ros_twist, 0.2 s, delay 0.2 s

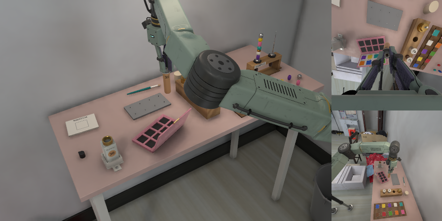R 745 194 219, 0 0 -100, 20 -98 0, 12. Base. Camera -4 620 728, 68 -38 -63, -53 -85 -7

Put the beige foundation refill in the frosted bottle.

twist: {linear: {x: -0.069, y: 0.227, z: 0.025}, angular: {x: 0.03, y: -0.03, z: 0.41}}
gripper: {position: 0.000}
cmd_vel: {linear: {x: 0.000, y: 0.000}, angular: {z: 0.00}}
